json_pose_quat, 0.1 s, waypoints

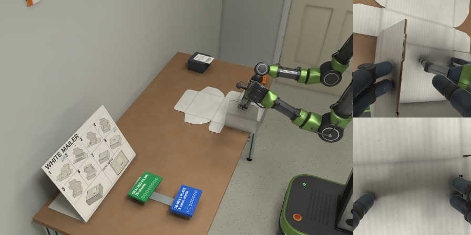R 591 -58 801, 27 -3 -96, 1 -100 4, 89, tips 0 -54 145, 12 53 147, -12 52 146. L 561 89 945, 37 -34 -86, -1 -93 36, 46, tips 0 33 145, 12 -31 147, -12 -31 146. Base. Camera 285 1591 2063, 30 -71 -63, -92 -39 0
{"right": {"position": [0.591, -0.058, 0.801], "rotation": [0.017, 0.991, 0.010, 0.136], "gripper": 0.089, "thumb": [0.000, -0.054, 0.145], "index": [0.012, 0.053, 0.147], "middle": [-0.012, 0.052, 0.146]}, "left": {"position": [0.561, 0.089, 0.945], "rotation": [0.181, 0.965, 0.031, 0.187], "gripper": 0.046, "thumb": [0.000, 0.033, 0.145], "index": [0.012, -0.031, 0.147], "middle": [-0.012, -0.031, 0.146]}, "base": [0.000, 0.000, 0.000]}

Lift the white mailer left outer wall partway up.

{"right": {"position": [0.588, -0.060, 0.792], "rotation": [0.027, 0.991, 0.013, 0.133], "gripper": 0.090, "thumb": [0.000, -0.055, 0.145], "middle": [-0.012, 0.054, 0.146]}, "left": {"position": [0.580, 0.124, 0.962], "rotation": [0.194, 0.962, 0.035, 0.191], "gripper": 0.044, "thumb": [0.000, 0.032, 0.145], "middle": [-0.012, -0.027, 0.146]}}
